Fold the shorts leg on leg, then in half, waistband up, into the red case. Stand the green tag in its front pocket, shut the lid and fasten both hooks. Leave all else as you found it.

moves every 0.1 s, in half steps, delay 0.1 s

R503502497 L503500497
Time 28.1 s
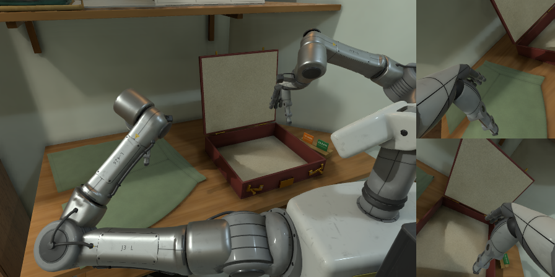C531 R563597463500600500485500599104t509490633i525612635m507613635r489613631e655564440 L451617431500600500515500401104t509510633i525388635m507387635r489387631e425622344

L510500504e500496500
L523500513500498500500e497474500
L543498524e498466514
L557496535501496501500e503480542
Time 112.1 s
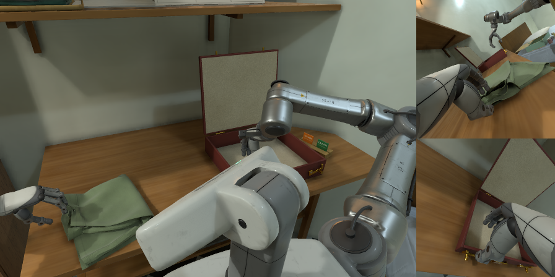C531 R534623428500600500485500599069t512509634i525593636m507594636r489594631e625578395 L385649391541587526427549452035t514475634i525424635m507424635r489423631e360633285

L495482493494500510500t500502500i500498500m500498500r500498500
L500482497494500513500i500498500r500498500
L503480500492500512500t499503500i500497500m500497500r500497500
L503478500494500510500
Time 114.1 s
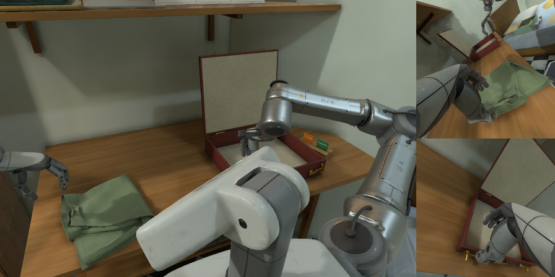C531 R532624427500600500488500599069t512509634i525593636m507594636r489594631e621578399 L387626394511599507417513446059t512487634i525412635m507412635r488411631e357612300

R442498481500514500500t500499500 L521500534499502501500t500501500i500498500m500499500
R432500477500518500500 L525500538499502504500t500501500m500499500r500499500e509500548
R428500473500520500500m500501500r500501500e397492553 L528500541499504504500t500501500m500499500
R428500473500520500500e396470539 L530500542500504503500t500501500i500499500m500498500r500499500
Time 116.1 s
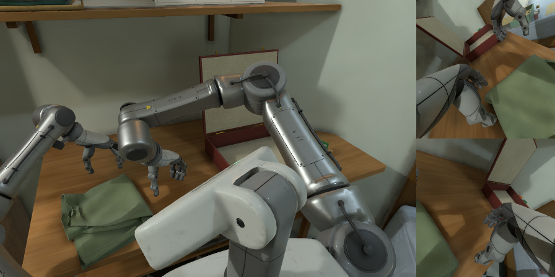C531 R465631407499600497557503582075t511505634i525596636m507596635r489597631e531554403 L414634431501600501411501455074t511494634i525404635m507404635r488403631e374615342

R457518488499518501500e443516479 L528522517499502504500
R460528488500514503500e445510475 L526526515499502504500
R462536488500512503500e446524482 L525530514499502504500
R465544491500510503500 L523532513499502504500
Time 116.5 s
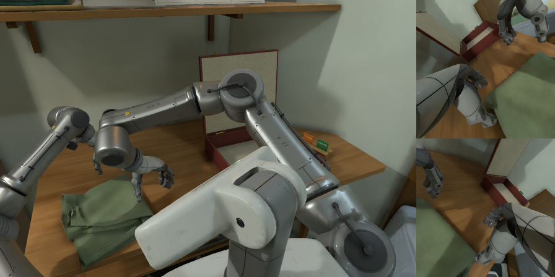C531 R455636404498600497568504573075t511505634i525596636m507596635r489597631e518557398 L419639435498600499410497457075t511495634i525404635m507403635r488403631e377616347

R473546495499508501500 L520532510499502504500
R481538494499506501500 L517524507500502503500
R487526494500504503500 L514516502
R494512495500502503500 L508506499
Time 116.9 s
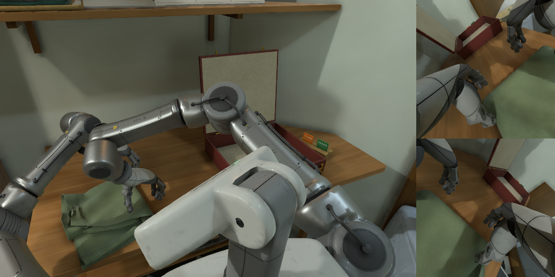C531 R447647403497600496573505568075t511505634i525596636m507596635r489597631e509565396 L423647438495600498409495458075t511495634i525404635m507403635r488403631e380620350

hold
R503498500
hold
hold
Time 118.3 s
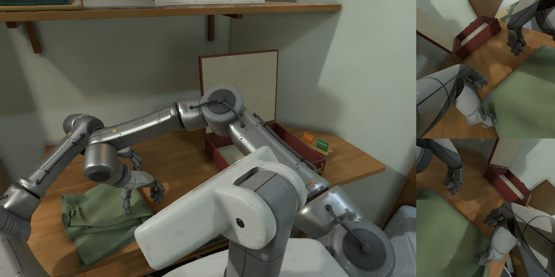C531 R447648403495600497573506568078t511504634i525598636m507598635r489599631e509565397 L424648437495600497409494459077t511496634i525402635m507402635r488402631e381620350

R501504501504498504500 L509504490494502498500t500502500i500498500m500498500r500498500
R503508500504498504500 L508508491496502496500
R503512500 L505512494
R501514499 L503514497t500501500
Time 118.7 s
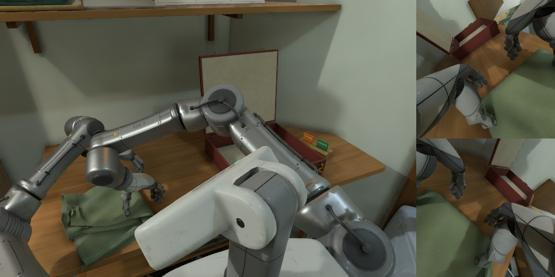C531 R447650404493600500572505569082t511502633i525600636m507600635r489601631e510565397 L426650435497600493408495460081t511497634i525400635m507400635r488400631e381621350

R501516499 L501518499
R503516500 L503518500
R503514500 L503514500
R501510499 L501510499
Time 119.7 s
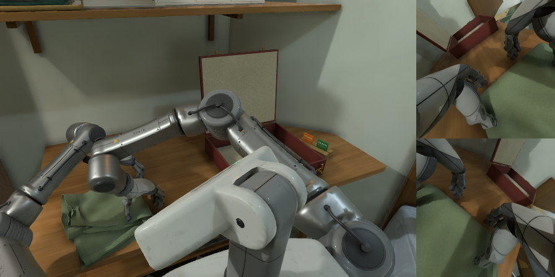C531 R446655404493600500572505569083t511501634i525600636m507600635r489601631e508569398 L425655435497600493408495460082t511498634i525400635m507400635r488400631e381624350

R503506500t500501500 L503506497
R504504498 L503506497
R503502497
R501502499
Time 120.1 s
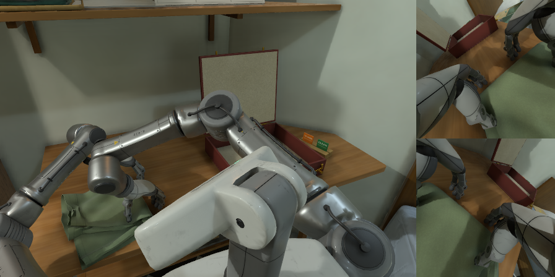C531 R446656404492600500572505569083t511501634i525600636m507600635r489601631e508569398 L426656435497600493408495460082t511498634i525400635m507400635r488400631e381625349

L501502499
R503502500
L501502499
L501504499
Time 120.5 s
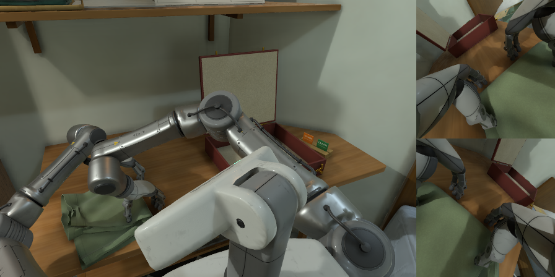C531 R446656404492600500572505569082t511502634i525600636m507600635r489601631e508570398 L425656434497600493408495460082t511499634i525400635m507400635r488400631e381625349

R501502499
hold
R503502500 L503502500
R503502500 L503504500t500498500
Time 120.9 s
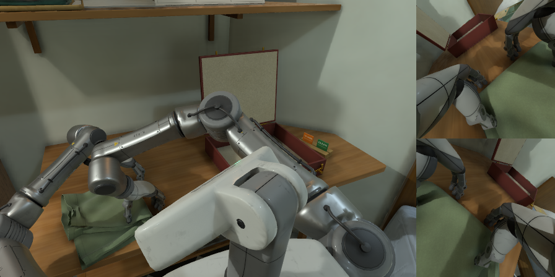C531 R446657404492600500572506569083t511501634i525600636m507600635r489601631e508570398 L425657434497600493409494460083t510499634i525400635m507400635r488400631e381625349

hold
R501502499t500502500
Rt500502499
Lt500497501
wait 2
Lt501497500
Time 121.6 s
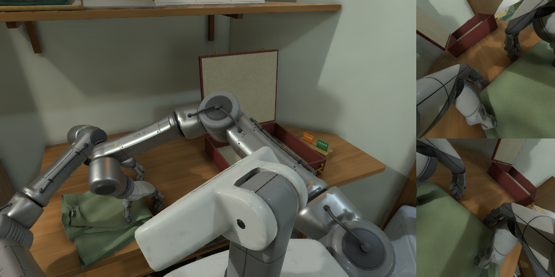C531 R446657404492600500572506569082t511502633i525600636m507601635r489601631e508570398 L425657434497600493409494460083t510499634i525400635m507400635r488400631e381625349

Rt500501501
Lt501496500
R503502500501500499500m499500500 L501504499500502500500
R503504500
L503504500t500496501
Rt500503500i500499500m500499500r500498500 Lt501496501i499502500m500502500r501501500
R500504497r500496500 L501506499t500494500m500501500r501504500
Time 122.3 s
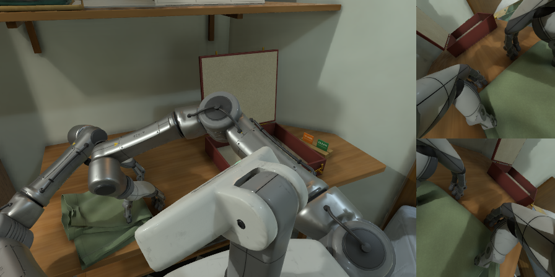C531 R446657404493600500572505569083t511501634i525600636m506600635r489601631e508570398 L425657434496600493408494460082t511499634i525400635m507400635r488400631e381625349

R498504496t500510501i499495501m500497500r500495500 L498506496t501489500i500505500m500503500r500506500
R498504496t501523500i499488501m500492500r500496500 L496504496t501478500i500510501m500506501
R498504496500500500500t501528499i499486500m500491500r500497500 L497504497t502472498i499514500m500509500r500504500
R499504499t502535495i499484498m500490499r500497500 L499504499500500500500t502470496i499515499m500510499r500505500
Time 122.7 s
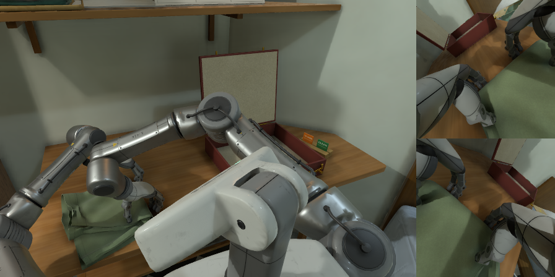C531 R445657403492600500572506569067t512510634i524591637m506595635r489595631e507570397 L424657434496600493408494460066t512489634i525409636m507404635r489405631e381625349

R500504500t502533493i499484497m500488498r500494500 L500506497t499504500i500497500m500501500r500501500
R501506499501500499500t501521495i500488498m500487499r500492500 L500506497m500500501r500501500
R500504497t499507498i500494499r500491500 L498504496499500499500t498510501i501497500m500504501r500505500
R499502499500500500500t498497501i501500500m500497500r500496500 L496504496497500500500t498510501i501501500m500503501r500503500
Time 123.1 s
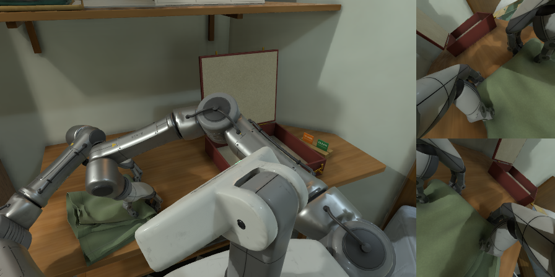C531 R445657402492600499572506569024t517537631i524574634m506581634r489588631e507571397 L424657434495600493408493460056t513482634i524410636m507409635r489408631e380625349

R497504497t497491503i501503501m500500501r500496500 L493504496t499504501i501500500m500501500r500501500
R498504496t497483503i501509501m500504501r500499500 L493504496t500502500i500502500m500502500r500501500
R497504495t497485503i500504501m500500501r500496500 L493506496499500501500t500493499i499504499r500505500
R495504493499500501500t497482502i500505500m500503500r500501500 L494504495t501482497i499511499m500506499r500506500
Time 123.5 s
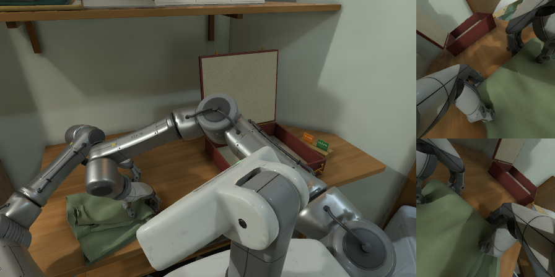C531 R444657402492600499572506569036t515529632i525581635m506581635r489583631e506571397 L423657433495600492408492461053t513482634i525413635m507412635r489413631e380625349

R495504493t497484502i500500501m501500500r500499500 L494504495t502470493i499517497m499510498r500505500
R497504495t497485501m500501500 L496504496499500501500t503466490i499520496m499513498r500504500
R498504493t499493501i500499500m500499500 L497504497t502476493m500510499r500506500
R498504493499500501500t500498500i500498499r500497500 L498502496t499491498i500508499m500507500r500508500
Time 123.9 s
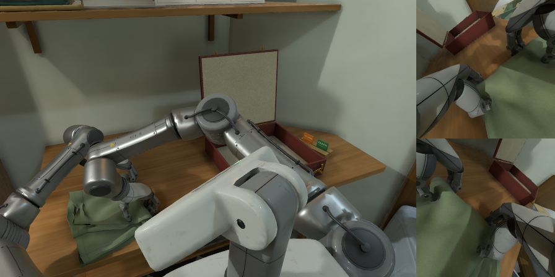C531 R443657401491600498572508569046t514520634i525582636m506582635r489582631e506571397 L421657433493599492408491461013t518456628i524429633m506423633r489419631e380625348

R495504493t501509500i500494499m500498500r500494500 L497502495500500503500t498499501i500504500r500508500
R497504495t502522496i499487498m500494499 L496504496t498503502i500502501m500501501r500504500
R497504495500500500500t503534489i498480495m500490497 L494504495499500501500t497510504i500498502m500500501
R498506496499500501500t504536486i498479494m500488497r500496500 L494506495497500503500t497516504i501496502m500499501r500499500
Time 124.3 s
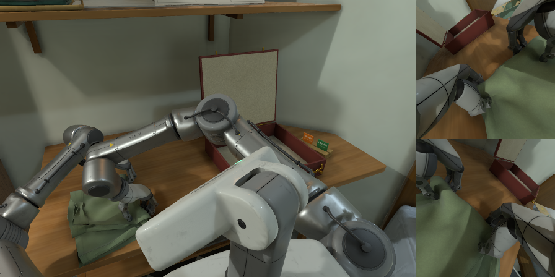C531 R442657400490599497572509569018t517538631i524570633m506576634r489577631e506571397 L420657432492599492409490461014t517458631i524429635m506426635r489425632e379624348

R498504496t502524490m500490498r500494500 L494506498t497514504i501499501m500501501r500502500
R500504497499498501500t500514495i499488497r500493500 L494506498499500504500t498513503
R498506496497498503500t500512496m500494499r500494500 Lt499507502i500502500
R497506495497500503500t500511496i500489497r500495500 L494506495497500503500t499504501r500503500
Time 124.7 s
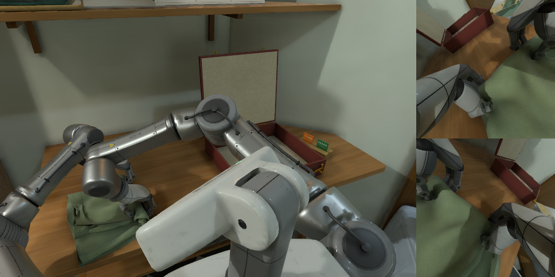C531 R442657399489599496571511569007t518546629i524567633m506570633r489571632e506572397 L420657432490599491409487461024t516467633i525427636m506427635r489427632e379624348

R497506495497500503500t500512496i500488497m500494499r500496500 L493506496497500503500t500493499i499506499m500503499r500506500
R495506493497500503500t500512496 L493506496497500503500t502480494i498514496m500507498
R495506493496500502500t500515494i498486496m500493499r500497499 L494506495t503468487i497521493m500510496
Rt502522490i497482494m499490497r500496499 L496506496t504468484i498521492m500510496r500503499
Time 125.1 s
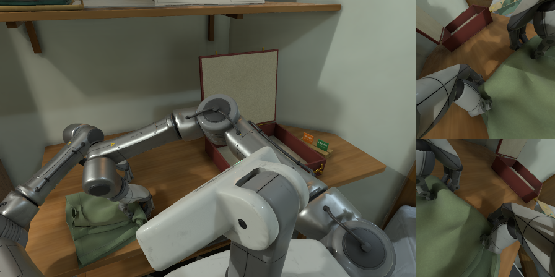C531 R441657399487599494571513569006t518545630i525567634m507569634r489568632e506572397 L418657431488599489409485461011t517460632i524434634m506431634r489431632e379623348

R497506495t502523489i498480493 L496506496t503471486m500509497r500504499
R497506492t502525487i498480492m500490496r500496500 L496504496t503472486i498518493
R495508490t502525487i498479492m500489496 L493504496t503471486i497519493m499510497r500504500
R497506492t502526487r500496499 L493506496t503471485i497520493r500505500
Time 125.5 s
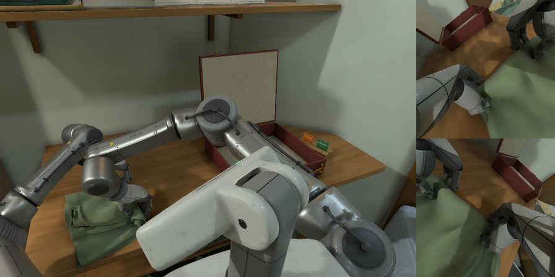C531 R440657398487599494571514568005t518546630i525566634m507568634r489566632e506572397 L418657431488599489409485461007t518457631i525434634m507433634r489433632e379623348

R497506492t502526487 L493506496t503471485i497521492m500511496
Rt503527486i496479492m499488496r500496499 L494504498t503470485r500505499
Rt503527486r500495499 Lt503470484m500511496
Rt503527486i496478491 Lt503470484i498522491
Rt503527486 Lt503470484m499511496r500508497
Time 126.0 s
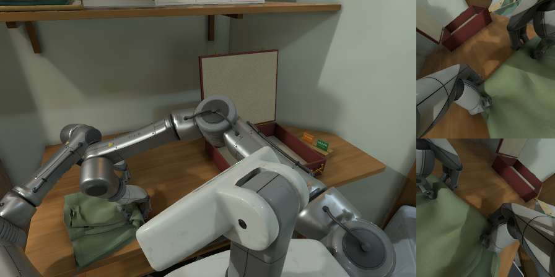C531 R440657398487599494571514569004t518546631i525565635m506567635r489565632e505572397 L417657430488599489409485461006t518456632i524434635m507434634r489435632e378623347

Rt503527486m500488495 Lt503469484
R501506496t503527486 Lt503469484
Rt503528486 Lt503469484
Rt503528485 Lt504469484m500511496
Rt503528485i498477491r500496499 Lt504469484
Rt503528485 Lt504469484
Rt503528485 Lt504469484
Rt503528485m500487495r500491496 Lt504469484
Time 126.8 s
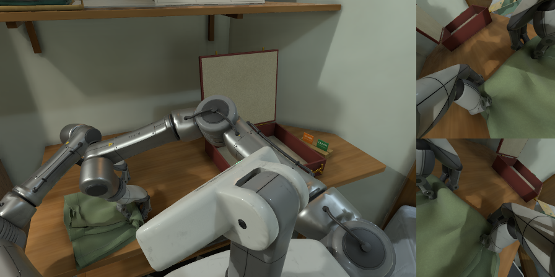C531 R440657398487599494571514569004t518546631i526565635m506567635r488564633e506572397 L417657431488599489409485461006t518457632i525434635m507434635r489437632e378623347

Rt503529485 L499504499t504469484
R500502494499498501500t503529485 L499498499501498501500t504469484
R500496494499496501500t503529485r501494498 L499492499503496500500t504468484
R500486494t503529484i496477490 L497482497t504468484
R498474493t503530484 L499472499501500499500t504468483i497522491
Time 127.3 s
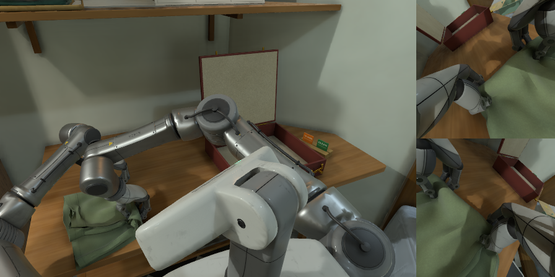C531 R439656397486599493570515570004t518545631i526565635m506566635r489562632e506572397 L417656430489599490410485460005t518456632i525435635m507435634r489438631e378623347

R498464493501502499500t503530484r500494498 L500462500501502499500t504468483m499511495
R498456493503502497500t503530484 L499454499503502497500t504468483
R498454493503502497500t503530484m500487495 L497452497503502497500t504468483
R497454492503502497500t503530484r500494497 L497452497503502497500t504467482i494522491
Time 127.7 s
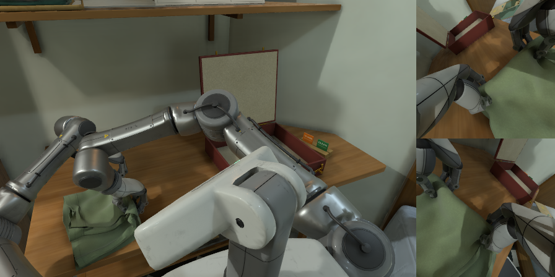C531 R438648396488599495571513569003t518545631i526564635m506566635r489561632e506568395 L416648430490599491409488461005t518457632i528436635m506435635r489438631e377619347

R498456493t503531484 L496452499501500496500t504467482
R498458493503500497500t503531484i495477490 L494452498501500496500t504467482m499512495
R497456492504498496500t504531484 L491454495503500497500t504467482
R494456489504498496500t503531484r500495498 L488452492504498496500t504467483
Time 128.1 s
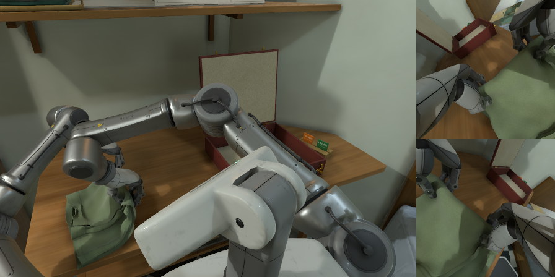C531 R437639396490599497572510569003t518545632i524565635m507565635r489561631e505563392 L415639430493599492408490461005t517457632i528436635m506435635r489438631e377615347

R493456486504498496500t504531484i498476490 L488452492502498494500t504466482m500512495
R495456485504498496500t504531484 L487452491502498494500t504466482
R495458485504498496500t504531483e487476470 L485452490502496494500t504466482r500505498
R495458485504498496500t504531483i502476490e485476468 L484454491504496496500t504466482
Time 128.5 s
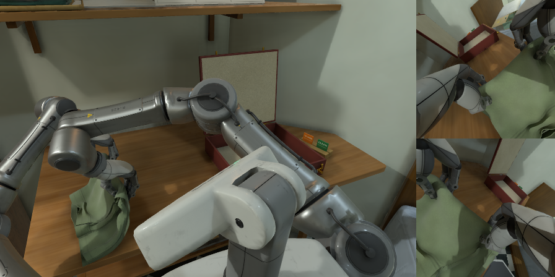C531 R435629394493600500571505570003t518545632i519564635m507564635r489560631e503558387 L412630428497600494409495459005t517457632i529436635m506436635r489438631e375612345

R493456483504498496500t504532483e487482472 L484454491504496496500t504466482
R495458485503498497500t504532483 L484454491504496496500t504466482i493523491
R495460485501496496500t504532483e490494484 L484454491504496496500t504466482
R498458485501496496500t504532483e490502491 L485454490503496497500t504466482i493523490m500513495
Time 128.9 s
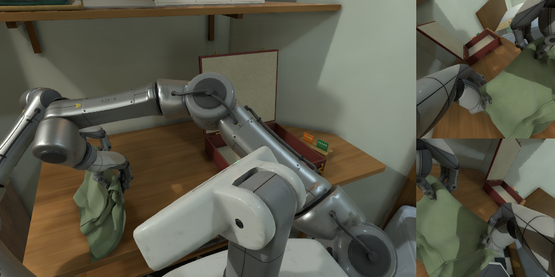C531 R433620392496600503570501572003t518545632i519565635m507564635r489560631e501553381 L409621425501600496410499457005t517457633i529436636m506435635r489438631e373608343

R498458485504496496500t504532483e491508495 L485454490501494496500t504465482i493523490
R499462486503496497500t504532483r500495498e491508498 L484456491501494496500t504465482
R501476490501496499500t504532483i502475489m499487494e493506499 L482456490503494497500t504464481m499513494
Rt504532483 L484458488504494498500t505464481i491523490m499514494
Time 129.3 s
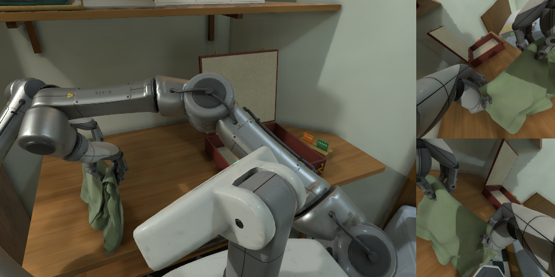C531 R431612390498600505567498574003t518545632i520565636m507564635r488560631e499553380 L406612423505600497411503454005t517457633i530436636m507436635r489438631e372604340

Rt504532483 L490470494t505464481
Rt504532483 L496484499501498499500t504465481i496526488
Rt504532483 Lt504465481
Rt504532483 Lt504465481
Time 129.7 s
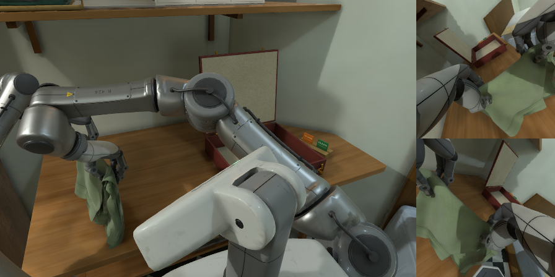C531 R431612390498600505567498574003t518545632i522565636m506565636r488560631e499553380 L404608421506600498413504452004t517457633i526435636m507437635r489439631e371602339

R505498494t504532483 Lt505463480i493524489r500505498
Rt504532483 Lt505463480i491523490
Rt504532483 Lt505463480i494525489
Rt504532483 Lt505463480i502526489
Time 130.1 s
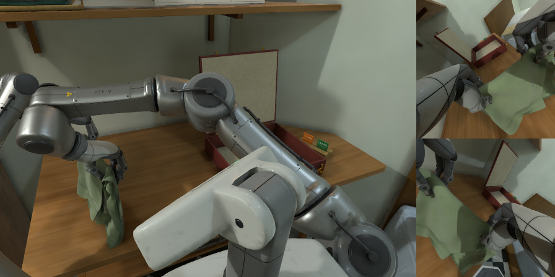C531 R431612390498600505567498574003t518545632i522565636m506565636r488560631e500553380 L404608421506600498413504452004t517457633i519435636m507438635r489440630e370602339

Rt504532483 Lt505463480
Rt504532483 Lt505463480
Rt504532483 Lt505463480
Rt504532483 Lt505463480
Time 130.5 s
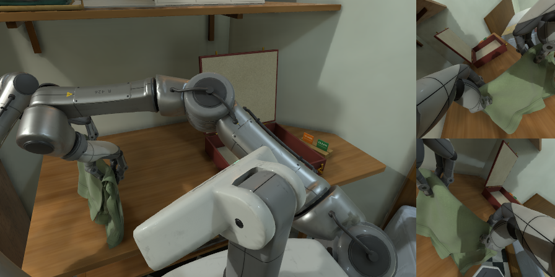C531 R431612390498600505567498574003t518545632i522565636m506565636r488560631e500553380 L404608421506600498413504452004t517457633i524436636m507438635r489439631e370602339

Rt504532483 Lt505463480
Rt504532483 Lt505463480
Rt504532483 Lt505463480
Rt504532483 Lt505463480
